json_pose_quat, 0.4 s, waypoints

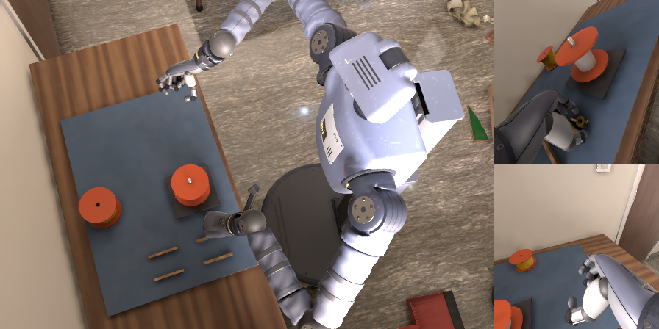R 505 -253 1001, 28 55 -79, 89 -46 0, 32, tips 16 15 108, 16 79 109, 6 44 74, -10 41 66, -22 39 59. L 435 103 823, 0 0 -100, -92 39 0, 21, tips 15 -22 124, 15 -72 125, 6 -43 74, -10 -40 66, -22 -39 60. Base. Camera 430 505 2355, -7 -36 -93, -99 16 1
{"right": {"position": [0.505, -0.253, 1.001], "rotation": [0.171, -0.809, -0.488, -0.279], "gripper": 0.032, "thumb": [0.016, 0.015, 0.108], "index": [0.016, 0.079, 0.109], "middle": [0.006, 0.044, 0.074], "ring": [-0.010, 0.041, 0.066], "little": [-0.022, 0.039, 0.059]}, "left": {"position": [0.435, 0.103, 0.823], "rotation": [0.001, -0.552, 0.834, 0.000], "gripper": 0.021, "thumb": [0.015, -0.022, 0.124], "index": [0.015, -0.072, 0.125], "middle": [0.006, -0.043, 0.074], "ring": [-0.010, -0.040, 0.066], "little": [-0.022, -0.039, 0.060]}, "base": [0.000, 0.000, 0.000]}

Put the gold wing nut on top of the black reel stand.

{"right": {"thumb": [0.016, 0.014, 0.107], "index": [0.015, 0.080, 0.108]}, "left": {"rotation": [0.001, -0.552, 0.834, -0.001], "gripper": 0.010, "thumb": [0.016, -0.031, 0.123], "index": [0.016, -0.064, 0.124], "middle": [0.006, -0.043, 0.071], "ring": [-0.010, -0.040, 0.063], "little": [-0.021, -0.039, 0.057]}}
